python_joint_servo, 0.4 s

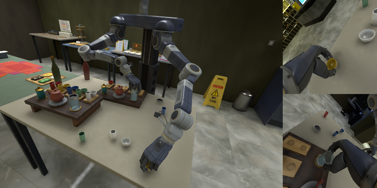R joints 11 60 -106 109 57 -50 -1, 212 119 105, 2 0 -100, -25 97 0, 43, tips 15 16 124, 24 74 126, 6 74 126, -10 43 56, -22 42 51. L joints 65 66 -91 40 106 -45 -55, 556 514 39, 0 -1 -100, -97 26 0, 40, tips 15 -19 124, 24 -74 126, 6 -73 126, -10 -40 66, -22 -39 59. Torso joints 643. Base. Camera 863 653 560, -71 -51 -49, -62 78 9
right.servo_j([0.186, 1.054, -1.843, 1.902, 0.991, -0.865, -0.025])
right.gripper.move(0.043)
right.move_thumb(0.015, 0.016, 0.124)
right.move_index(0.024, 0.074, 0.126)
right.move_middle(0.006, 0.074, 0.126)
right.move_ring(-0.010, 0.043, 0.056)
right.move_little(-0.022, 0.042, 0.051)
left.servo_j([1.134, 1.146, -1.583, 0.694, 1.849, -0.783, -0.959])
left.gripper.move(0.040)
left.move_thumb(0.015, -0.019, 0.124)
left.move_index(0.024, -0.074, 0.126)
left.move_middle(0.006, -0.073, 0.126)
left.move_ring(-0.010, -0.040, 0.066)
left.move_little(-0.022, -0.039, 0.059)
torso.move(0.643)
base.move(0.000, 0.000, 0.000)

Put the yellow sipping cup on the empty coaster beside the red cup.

right.servo_j([0.189, 1.038, -1.861, 1.883, 0.976, -0.847, -0.036])
right.gripper.move(0.028)
right.move_thumb(0.016, 0.031, 0.122)
right.move_index(0.023, 0.066, 0.124)
right.move_middle(0.006, 0.066, 0.123)
right.move_ring(-0.010, 0.042, 0.057)
left.servo_j([1.125, 1.135, -1.578, 0.676, 1.852, -0.778, -0.977])
left.gripper.move(0.022)
left.move_thumb(0.016, -0.030, 0.122)
left.move_index(0.023, -0.067, 0.125)
left.move_middle(0.006, -0.067, 0.124)
left.move_ring(-0.010, -0.040, 0.063)
left.move_little(-0.021, -0.040, 0.057)
